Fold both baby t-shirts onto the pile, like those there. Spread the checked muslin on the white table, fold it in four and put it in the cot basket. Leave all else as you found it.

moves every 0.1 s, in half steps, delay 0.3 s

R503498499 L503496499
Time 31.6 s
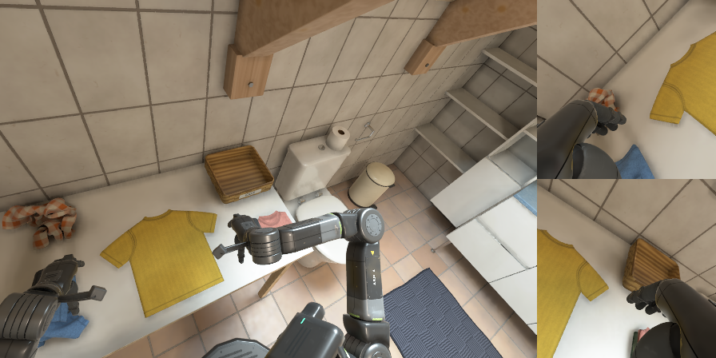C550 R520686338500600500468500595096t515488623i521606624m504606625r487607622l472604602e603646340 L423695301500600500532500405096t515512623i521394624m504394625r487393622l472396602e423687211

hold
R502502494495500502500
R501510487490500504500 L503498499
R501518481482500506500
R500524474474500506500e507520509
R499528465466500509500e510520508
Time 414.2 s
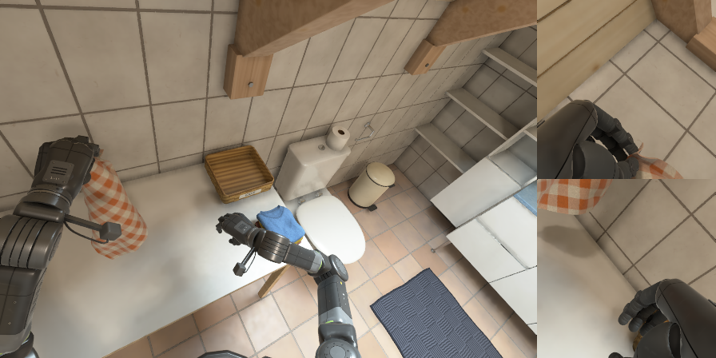C550 R513699348485596523426474562032t515523624i521571626m504571625r487572622l472574609e602704326 L433619345482566573491573432000t515458623i521444625m504446625r487449622l473448609e419668252

R494494500490504518500t500498500i500502500m500502500r500501500l500502500
R491492501486506522500
R491492501485506526500t500497500i500502500m500502500r500502500l500502500
R488492502482506527500
R488494502481506529500i500502500m500502500r500502499l500502500
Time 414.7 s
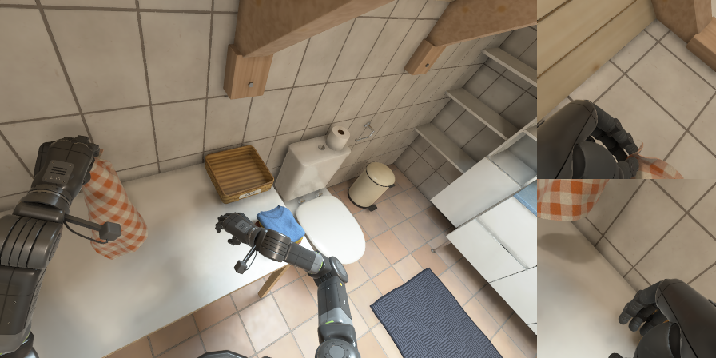C550 R512698348478596519429471564035t515522624i521572626m504572625r487572622l472575609e603705325 L433619345482566573491573432000t515458623i521444625m504446625r487449622l473448609e419668252

R488492502483508530500l500501500
R489492500482508532500t501498500i500502500m500502500r500502500l500502500
R489492500482508532500l500501500
R488494502481508529500t500498500i500502500m500502500r500502500l500502500
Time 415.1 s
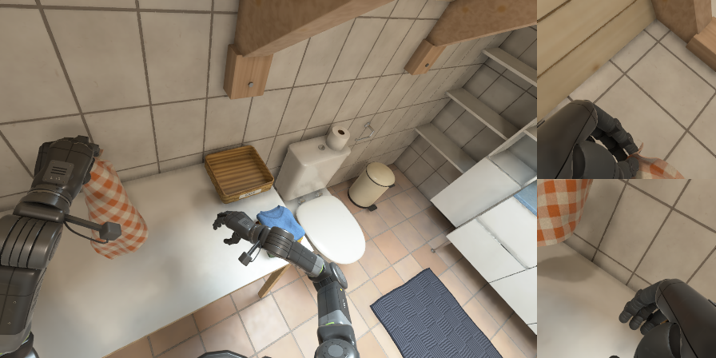C550 R509697349460591508438467571039t514520624i521574626m504574625r487574622l472577609e604710322 L433619345482566573491573432000t515458623i521444625m504446625r487449622l473448609e419668252

R488494502481508529500
R487496501481506529500t500498500i500502500m500502500r500502500l500502500
R487496499482506532500
R487494499482508532500t500498500i500502500m500502500r500502500l500502500
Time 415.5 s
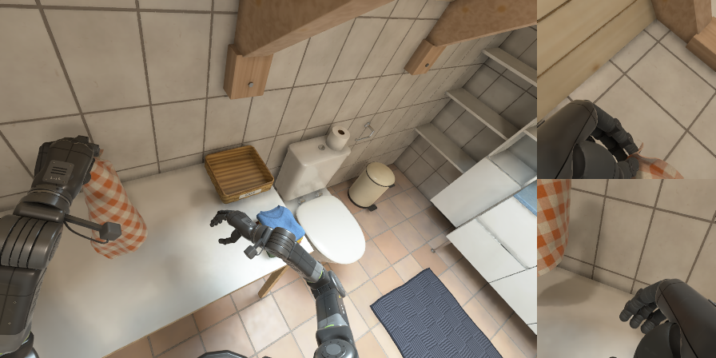C550 R505695349440580498451465580043t515518624i521576626m504576625r487577621l472579609e604718315 L433619345482566573491573432000t515458623i521444625m504446625r487449622l473448609e419668252

R487494499481508529500
R487496501481508529500t500498500r500502500
R487496501481508529500i500501500
R487496499481508531500t500498500i500502500m500502500r500502500l500502500
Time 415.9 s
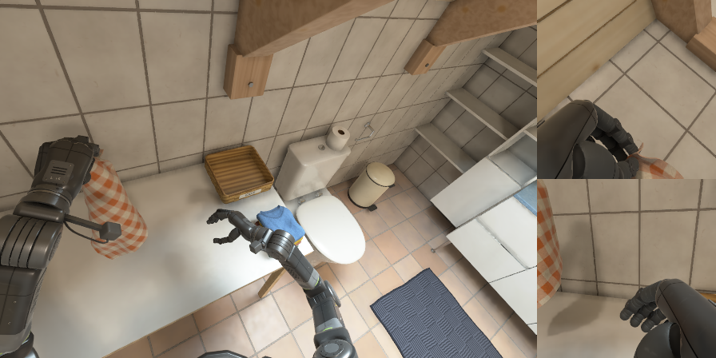C550 R502694349425566493462466586047t515516624i521578626m504578625r487578622l472581609e602724310 L433619345482566573491573432000t515458623i521444625m504446625r487449622l473448609e419668252

R487494499482508532500
R487498499483508530500t500498500i500502500r500502500l500502500
R486496498481508529500
R486496498481506529500t500498500i500502500m500502500l500502500
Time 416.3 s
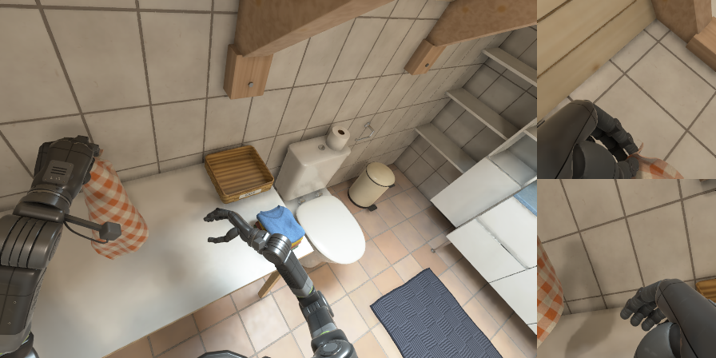C550 R499693349412547489473472592050t515514624i521580626m504580625r487580622l472582609e598731303 L433619345482566573491573432000t515458623i521444625m504446625r487449622l473448609e419668252

R486496498483506530500
R486496498483508530500t500498500i500502500r500502500
R486496498481508531500
R486498498481508531500t500498500m500502500l501501500e467518460
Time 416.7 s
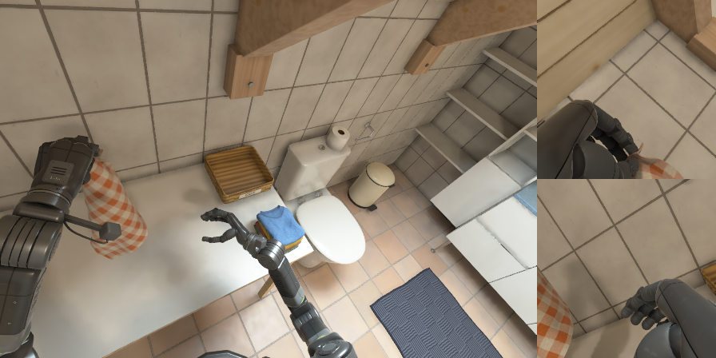C550 R496692349404526489483480596054t515513624i521581626m504581625r487582622l472584609e591737295 L433619345482566573491573432000t515458623i521444625m504446625r487449622l473448609e419668252

R486496498481508529500i500501500e480512470
R486496498485506526500t500498500i500501500r500501500l500502500e484508476
R487496499485506524500i500501500e485506479
R490498498487504521500e488506482
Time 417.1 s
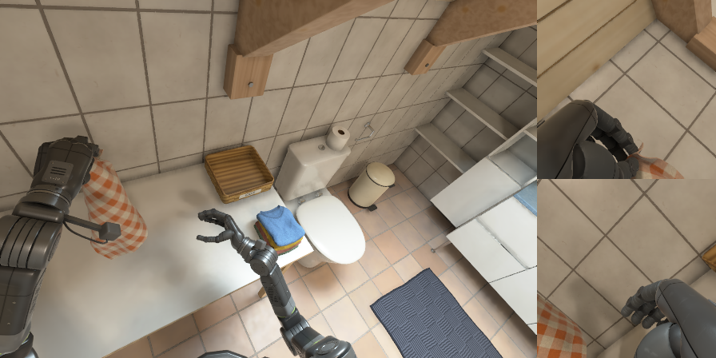C550 R492690349400501493493492599058t515510624i521583626m504583625r487584622l473586609e583743284 L433619345482566573491573432000t515458623i521444625m504446625r487449622l473448609e419668252

R494498498493502512500e492504488
hold
hold
hold
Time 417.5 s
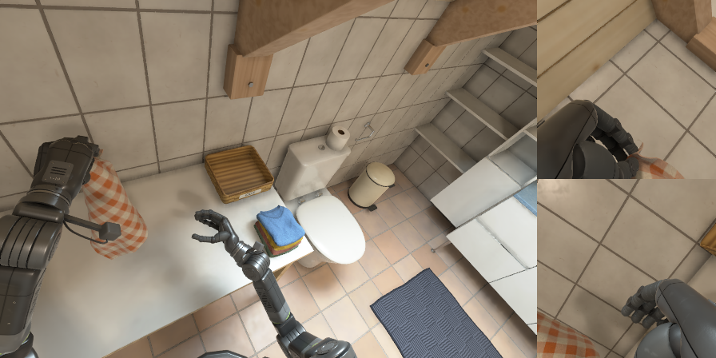C550 R490690350401487496496500600059t515509624i521584626m504584625r487584622l472587609e581744281 L433619345483566573491573432000t515458623i521444625m504446625r487449622l473448609e419668252

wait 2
R501498498500498500500e512498512 L502498496498504504500
R500498500500496500500e521494522 L503500493499508508500
R501498503501494498500e524492525 L504500491498512510500
R501498503501494498500e520490524 L504500491499514513500
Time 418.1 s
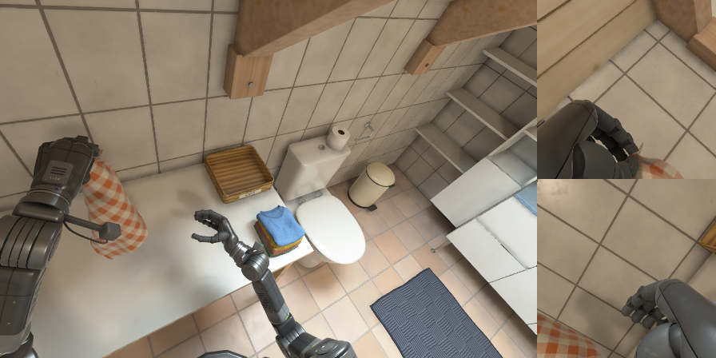C550 R489690350401486497497500600060t515509624i521584626m504584625r487584622l472587609e581744280 L433619345483566573491573432000t515458623i521444625m504446625r487449622l473448609e419668252

R500498500501494498500 L504500491498516514500
R500498500501492498500 L505502489496516514500
R499498502501490498500 L505500489496516514500
R500500504501490498500 L505502489496518516500
